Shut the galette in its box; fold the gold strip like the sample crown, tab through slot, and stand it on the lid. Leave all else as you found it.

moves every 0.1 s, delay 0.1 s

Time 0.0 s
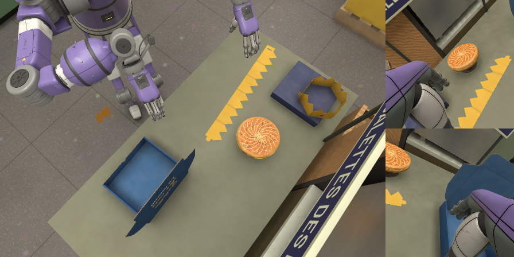C571 R465701344500600500547500412096t515488623i521606624m504606625r487607622e383666338 L539696399500600500453500588096t515512623i521394624m504394625r487393622e530694478

hold
B500501500
B501505499
B502509499
B502514498
B503519498
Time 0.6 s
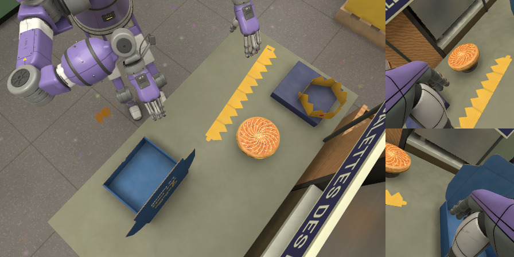C571 R466701344500600500547500412096t515488623i521606624m504606625r487607622e385666339 L541695399500600500453500588096t515512623i521394624m504394625r487393622e531694478

B504524497
B505528496
B505530496
B506533496
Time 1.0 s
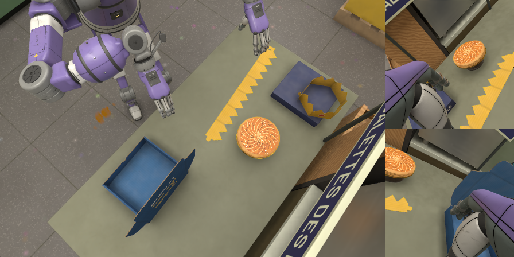C571 R474701347500600500546500411096t515488623i521606624m504606625r487607622e393666342 L549696401500600500454500589096t515512623i521394624m504394625r487393622e540694480

B506536495
B506538495
B506539495
B507540495
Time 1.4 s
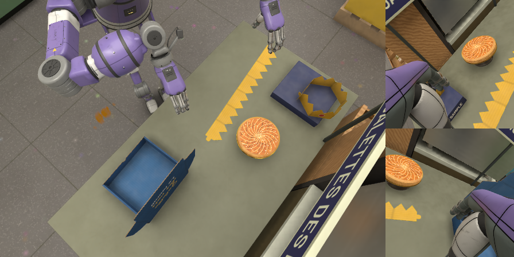C571 R487701350500600500545500411096t515488623i521606624m504606625r487607622e405666347 L563696404500600500455500589096t515512623i521394624m504394625r487393622e555694483

B507539494
B507539495
B506537495
B506535495
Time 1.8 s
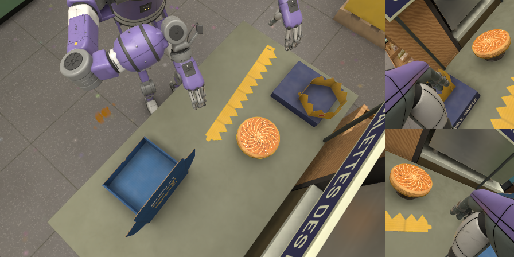C571 R501701354500600500544500410096t515488623i521606624m504606625r487607622e419666352 L578696406500600500456500590096t515512623i521394624m504394625r487393622e571694486

B506532496
B505530496
B505527497
B504522497
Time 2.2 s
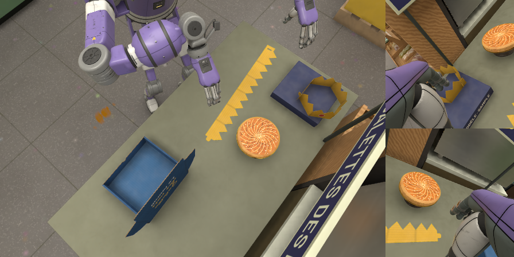C571 R513701357500600500543500410096t515488623i521606624m504606625r487607622e431666356 L590696409500600500457500590096t515512623i521394624m504394625r487393622e584694488

B503518498
B502514498
B501509499
hold
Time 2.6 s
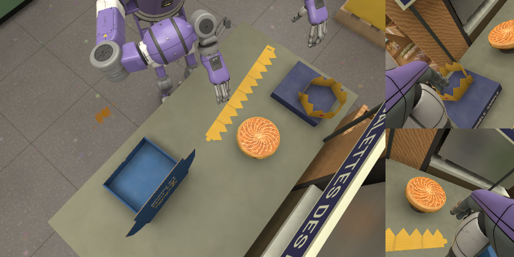C571 R520701359500600500542500409096t515488623i521606624m504606625r487607622e438666359 L598696410500600500458500591096t515512623i521394624m504394625r487393622e592694490

hold
hold
R497491498505502495500t500501500r500497500 L499500498t500499500i500501500r500503500
R496480496512504489500t500508502i500496501m500497500 L500501497t500491502i500505501m500503500
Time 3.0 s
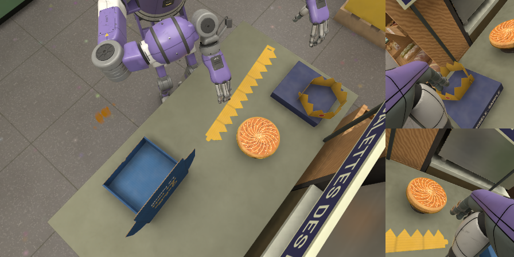C571 R521701359500600500542500409096t515488623i521606624m504606625r487607622e439666359 L598696410500600500458500591096t515512623i521394624m504394625r487393622e593694490

R492467494521507482500t500501501i500498501m500498500 L498501495500500501500t500499500i500501500m500502500
R489459493528510477500t500500501m500498500 L497502494t500501500i500500501m500502500
R488454494534510476500 L497502492499500501500
R489455496537508476500 L497503491499500501500
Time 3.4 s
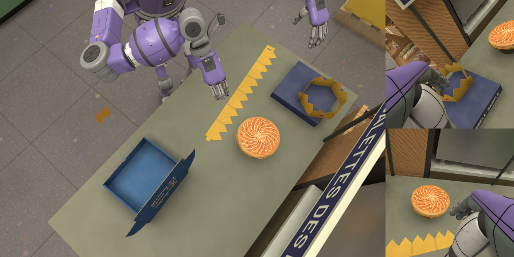C571 R519689358523594525535516408096t515491624i521604625m504604625r488604622e429668359 L598696408499600500458500591096t515509624i521396625m504396625r488396622e593694488

R491458498537507478500 L497504489t500499500
R491459499539506480500 L496504487500500502500
R492460500541505483500 L495504485
R494463500542504485500 L495504485499500502500
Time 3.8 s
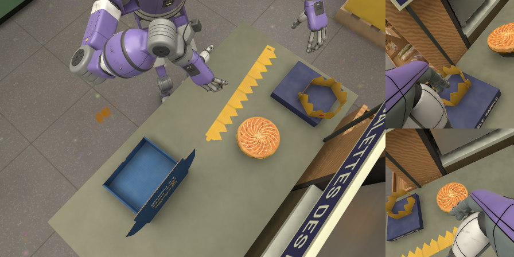C571 R516669359553557563536551422096t515491624i521604625m504604625r488604622e420673359 L596697404497600499458500591096t515509624i521398626m504396625r488396622e594695485

R496465499542503487500 L494505483499500502500
R497467498543502489500 L494506481499500502500
R498468496544502491500 L493507478499500502500
R499471493543501492500 L493507478498500502500
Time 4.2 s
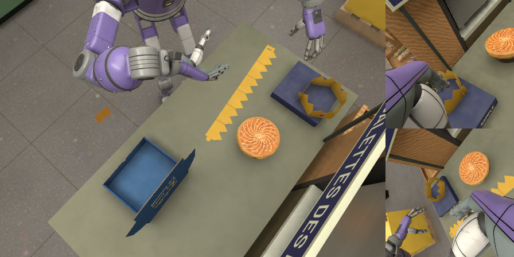C571 R514652359563502578546580462096t515491624i521604625m504604625r488604622e420679360 L594699397495600498458499591096t515509624i521398626m504396625r488396622e593698478

R500474490543501494500 L492506477498500503500
R501475488545500495500 L492507476499500503500
R502479485545500497500 L491507474499500503500
R504483482544499498500 L492507475498500503500
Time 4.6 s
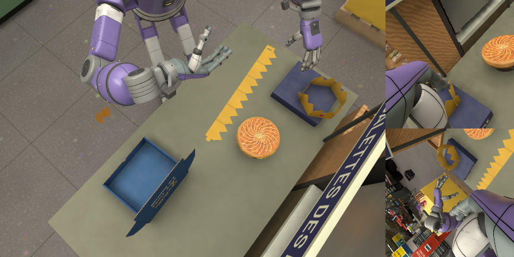C571 R514639355562451561552584514096t515491624i521604625m504604625r488604622e423685360 L590702387490599497458499591096t515509624i521398626m504396625r488396622e592701469

R506486479544499499500e502516504 L491507475
R507488478544499499500 L492508475499500502500
R508493476544499500500 L492508474499500503500
R509498474544499501500 L492508475498500503500
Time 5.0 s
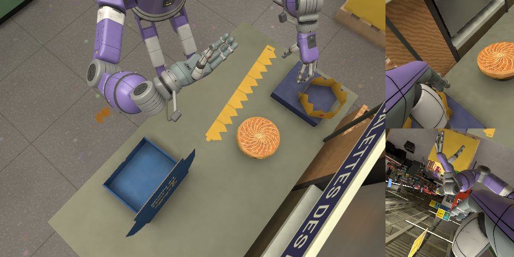C571 R516631345561423520553558562096t515491624i521604625m504604625r488604622e425692361 L587705376487599495458499591096t515509624i521398626m504396625r488396622e589703460

R512503472544499502500 L492508475498500503500
R513507471545499502500 L492508475498500503500
R513511470544499502500 L494509475499500503500
R513514470544499502500 L494509475499500502500
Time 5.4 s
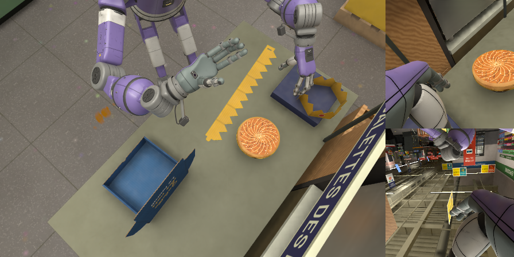C571 R521632331563427472551511585096t515491624i521604625m504604625r487604622e426698363 L584709366482598493459499591096t515509624i521398626m504396625r488396622e586705452

R515521471544500502500 L494510475498500502500
R516527473544501502500 L495510475498500503500
R517531473544501503500 L496510475
R516532473544501503500 L496510476499500502500
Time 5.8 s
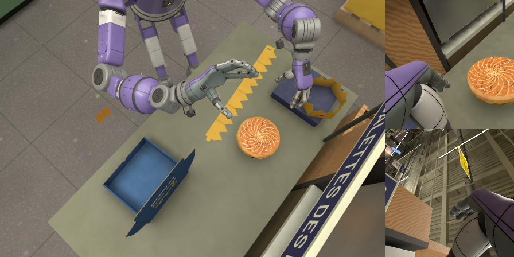C571 R527641318565460435551460576096t515491624i521604625m504604625r487604622e426701364 L581713355478597492459499591096t515509624i521398626m504396625r488396622e582706445

R515535475544502503500 L495511477498500502500
R515540479544504503500 L496510478498500502500
R515545483544505504500 L497509479499500502500
R514549487544506505500 L498509480499500502500
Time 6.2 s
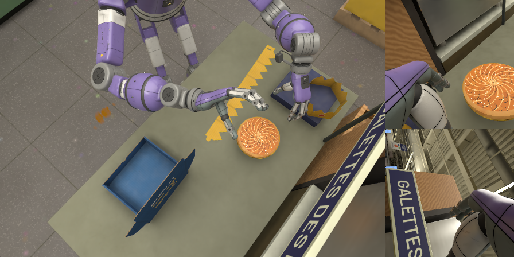C571 R534658307563509423555425537096t515491624i521604625m504604625r487604622e426698363 L579717346475596490459499591096t515509624i521398626m504396625r488396622e578706438

R513551488543506505500 L498509482499500502500
R513553489544507505500 L498508483499500502500
R512552493542508506500 L499507486
R510552500542510508500 L499507487499500501500
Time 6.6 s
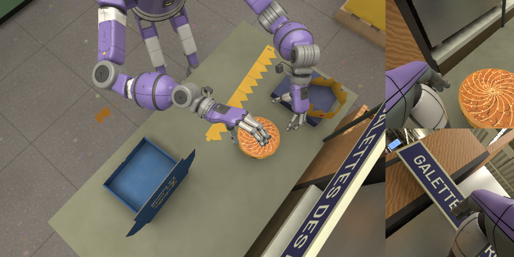C571 R539681303555558440561423482096t515491624i521604625m504604625r487604622e431693361 L578720338472595489459498591096t515509624i521398626m504396625r488396622e575705433

R507554507542511509500 L500506488499500501500
R506555511541512510500 L499505490
R504555512540513510500 L500504492
R505554512539513510500 L499503494499500501500
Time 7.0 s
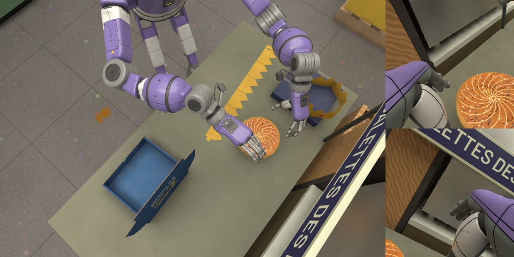C571 R542704306540589477562456435096t515491624i521604625m504604625r487604622e440691361 L578723333471595489459498591096t515509624i521398626m504396625r488396622e572704430

R503543509531510508500 L500503495
R502530506522507506500 L500503496
R500514503511504503500 L500501497
R500505501
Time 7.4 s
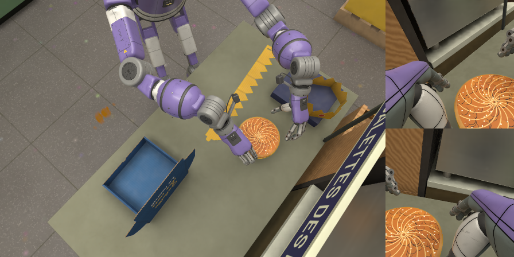C571 R543723311528595515553498415096t515491624i521604625m504604625r487604622e453690364 L578724330470595488459499591096t515509624i521398626m504396625r488396622e571704428

hold
hold
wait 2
L501500501
hold
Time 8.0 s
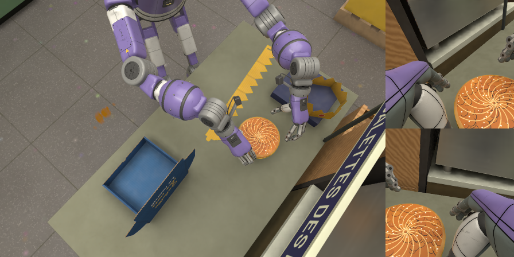C571 R543724312527595518552501415096t515491624i521604625m504604625r487604622e454690364 L578724330470595488459499591096t515509624i521398626m504396625r488396622e571704428

hold
hold
R500508500 L500508499
R500516499 L499516499
R500525499 L499525499
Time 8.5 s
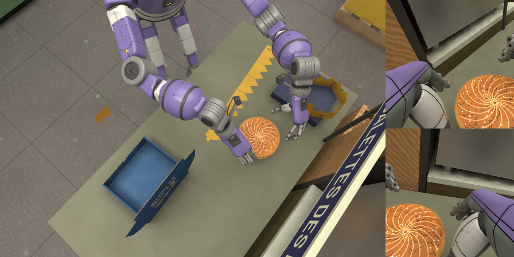C571 R543725312527595518552501415096t515491624i521604625m504604625r487604622e454691364 L578725330470595488459499591096t515509624i521398626m504396625r488396622e571704428

R501529500 L499529499
R502529502 L498529499
R504524502 L496524498
R505516503 L494516498
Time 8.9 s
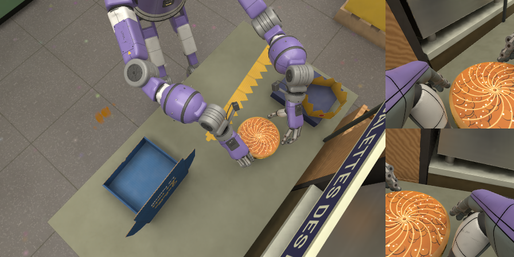C571 R543736312527595518552501415096t515491624i521604625m504604625r487604622e455696366 L578736330470595488459499591096t515509624i521398626m504396625r488396622e569709429

R507510505 L492510497
R506504505 L493503497
R506501504 L493502498
R507501505 L492501497
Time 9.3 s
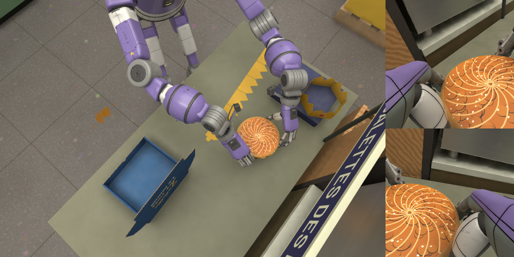C571 R545740313527595518552501415096t514490623i520604625m504604625r487604622e457698367 L575740329470595488459499591096t514509624i520398625m504396625r488396622e568711429

R508501505 L490502497i502498499
R508501506t504502501i502499500 L490502497t503500500
R508500506t505503502i503498501 L491502497t505500501
Rt507505502 Lt506500501
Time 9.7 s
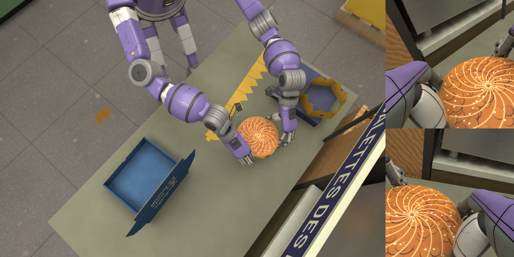C571 R546741314527595518551501414096t510488622i519604625m504604625r487604622e458698367 L574740328471595487458499591096t511510623i518397625m504396625r488396622e567711429

Rt509506502i504498501 L492502497t508499501i504498500
Rt506508503i503493502m500498500r500496500 Lt509498501i505498499
Rt505515505i502489503m500496500r500494500 Lt509497501
R507500505500499500500t505520506i502486504m500495501 Lt510497501i506499500
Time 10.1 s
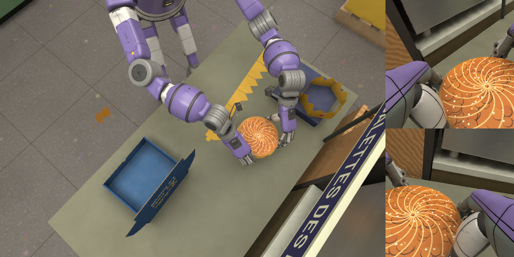C571 R546740314527595518551501414096t510484621i519606624m504603625r488603622e458698367 L574740328470595488459499591096t511511623i519396625m504396625r488396622e567711429

Rt505517505i502489503m500498500 L494499498t510496501i505500500
R506498505t506511504i502492502m500501500 L494497498t510496501i505501501
R506493505500498500500t507508503i502494502 L493492497500501500500t510495501
R506487505t507507503i502496501m500502500 L493487497t510495501i504502501
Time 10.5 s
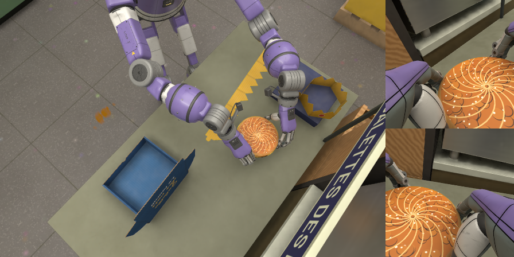C571 R547740314527595518551501414096t508487622i518603625m504600626r488598622e458698367 L573741328470595488459499591096t513511623i521395624m504396625r488396622e567711429

R504482507t507512504i503494502m500500501e497491496 L491481499t510496501
R501481510t507517505i503491502m500498500 L488480503499502501500t510497501i504505502
R495482515t507520505i503489502m500497500 L483480507t511497501i504506502
R491483520t507521505i503489503m500497500 L478483512500502500500
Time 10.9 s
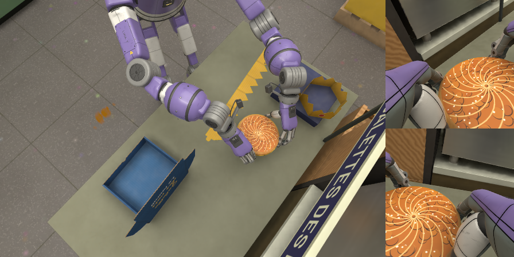C571 R546735315527595518552501415096t508488622i518601625m504600626r488598622e455695366 L572735329470595488460499591096t514509623i521393624m504396625r488396622e568710429

R485486526t507513504i503492502m500499500 L472487518500502500500i503507503
R480490531t508508503i503494502m500502500 L468491523e505511515
R476494535500500500500t508506503i503494502m500503500 L464494526500503501500i504507502
R475495536t508506503i503496501m500503500 L463495527t509495501i504506502
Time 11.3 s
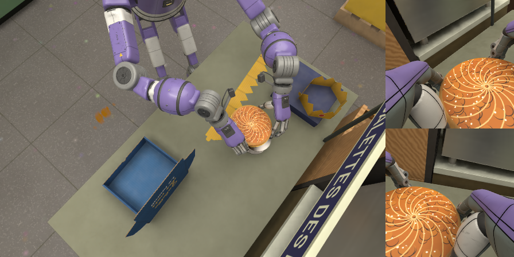C571 R538730323527595518552501415096t507488622i517602625m504599626r488598622e443698364 L564730337471595488460499592096t516511623i521396625m504396625r488396622e570714434

R474496536t508505503i503498501m500502500 L462496528
R473496536500500499500e466504502 L462495529501503501500
R473496537t507508503i504497501 L462496529
R474496536501500500500t507510504i504495502 L462496528t508495501
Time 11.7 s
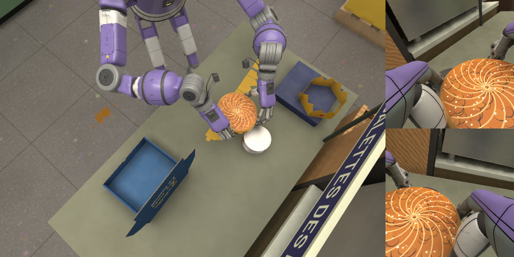C571 R525728335528595517550501414096t507487622i517602625m504601626r488598622e427701364 L552728349470595488462500593096t515511623i521397625m504396625r488396622e571719442

R475496535t507508504i504495502 L463497528501502501500
R476496533t508505502i504497501 L465497527501503501500
R481497529500499500500t508503502 L469497523t508496501i504506502
R484498525t507503502i504498501 L473497518
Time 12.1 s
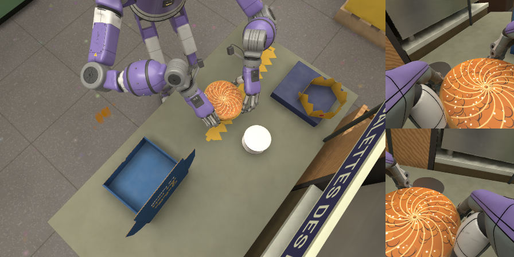C571 R513727347528595517549501413096t508489623i517602625m504602626r488598622e414702366 L539727360470595489463499593096t515510623i521396625m504396625r488396622e570724446

R490498519500499500500t507503502m500501500 L480497512500502500500t507496501
R495499514t507506503i504499501 L485498508
R500499509t507512504i504494502m500498500 L489499504t507495501
Rt507520505i503489502m500495500 Li505506502
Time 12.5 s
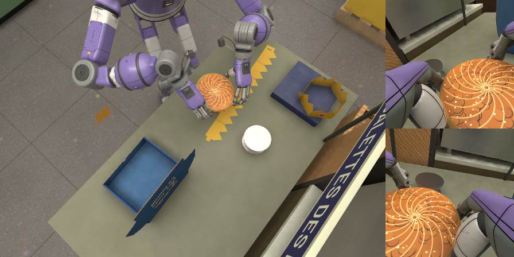C571 R506726354528595516548501412096t508488622i517601625m504602626r488598622e408702369 L533726366470595489464499593096t514510623i521397625m504396625r488396622e569725448

Rt507523505i503487503m500494500 Lt506496501
Rt507517504i503490502m500498500
Rt507508503i504495502m500502500
R504498503500499500500t507504502i504496502m500504500 L496499500
R502498502500500500500t507502501i504496501 L497499500500501501500i505507502
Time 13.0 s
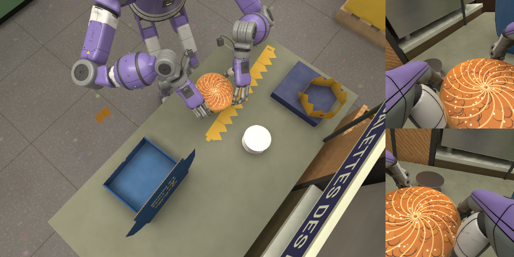C571 R506727354528595517548501412093t507492624i517602625m504598626r488598622e407702369 L532726367470595489464499593096t514510623i521396625m504396625r488396622e569725448

Rt507502501i504496501m500503499 Lt506496501
Rt506503502i503498501 Lt505496500
Rt506503502 L497499499
Rt506503502i503500500
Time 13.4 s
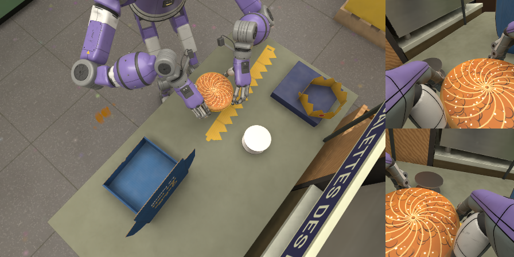C571 R506726354528595517548501412096t509487622i518600626m504602625r488598622e407702369 L533726367469595490464498593096t514510623i522398625m504396625r488396622e569726448

Rt506507503i503497501m500499501 Li503506502
Rt505512504i503494502m500498501 Lt506497501
Rt505516505i503493502m500497501 Lt505497501i502506502
Ri503493502
Rt506512504i503494502
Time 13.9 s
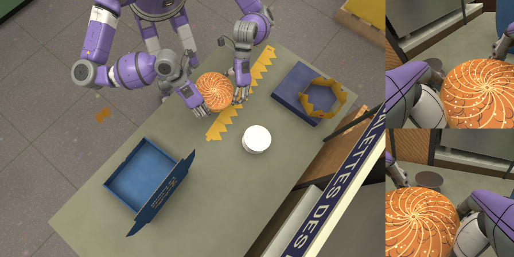C571 R505726354528595517548502412096t509489623i518601626m504601626r488598622e407702369 L533726367469595489464499593096t514510622i522397625m504396625r488396622e569726448

R503499502t506508503i503495502m500501500
Rt506505502i503496501 L497499500
R502499502t506504502i503497501m500502499 Li502505501
Rt505503501m500502499 L497499500500500500500
Rt505502501i502499500 Li502505501
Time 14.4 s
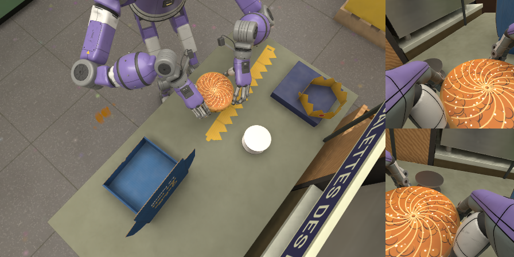C571 R505727354527595517548502412096t510489623i519601625m504601626r488598622e407702369 L533726367469595489464499593096t513510622i522397625m504396625r488396622e569726448

Rt505501501
Ri502500500m500501500
Rt505501501
Rt505504502i502499501
Rt505508503i502496501m500498500 Li501504500 B500498501
Rt505512504i502494502 Li501503500 B500495502
